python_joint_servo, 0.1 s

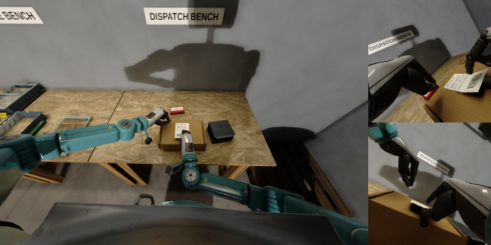R joints 23 13 -79 90 -67 -69 111, 437 25 112, 75 22 -62, 66 -13 74, 8, tips 15 29 124, 16 61 125, 7 43 69. L joints 53 47 -86 99 -31 -16 107, 509 104 144, 37 -44 -82, -74 40 -55, 0, tips 15 -38 123, 18 -49 125, 7 -44 68. Torso joints 491. Base. Head 2 51. Camera 98 3 642, 63 3 -78, 4 -100 0
right.servo_j([0.393, 0.222, -1.374, 1.576, -1.161, -1.205, 1.937])
right.gripper.move(0.008)
right.move_thumb(0.015, 0.029, 0.124)
right.move_index(0.016, 0.061, 0.125)
right.move_middle(0.007, 0.043, 0.069)
left.servo_j([0.920, 0.828, -1.507, 1.727, -0.543, -0.283, 1.865])
left.gripper.move(0.000)
left.move_thumb(0.015, -0.038, 0.123)
left.move_index(0.018, -0.049, 0.125)
left.move_middle(0.007, -0.044, 0.068)
torso.move(0.491)
base.move(0.000, 0.000, 0.000)
head.move(0.041, 0.895)

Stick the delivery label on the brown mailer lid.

right.servo_j([0.395, 0.229, -1.317, 1.668, -0.964, -1.191, 1.775])
right.gripper.move(0.012)
right.move_thumb(0.016, 0.026, 0.125)
right.move_index(0.015, 0.061, 0.125)
right.move_middle(0.007, 0.044, 0.070)
left.servo_j([0.920, 0.829, -1.507, 1.728, -0.543, -0.284, 1.865])
left.move_thumb(0.015, -0.042, 0.122)
left.move_index(0.018, -0.051, 0.125)
left.move_middle(0.006, -0.044, 0.069)
